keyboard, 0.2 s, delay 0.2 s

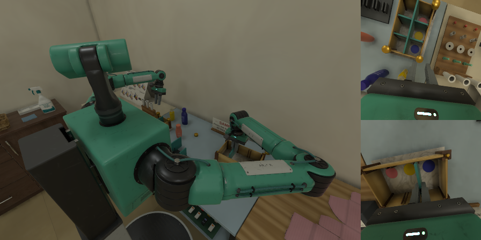R 264 672 670, 1 100 0, -78 1 63, 5. L -210 588 1113, -19 95 -24, -78 0 63, 24. Base. Camera 772, -3 56 83, 100 6 0

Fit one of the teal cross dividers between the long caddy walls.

R> f4 x5
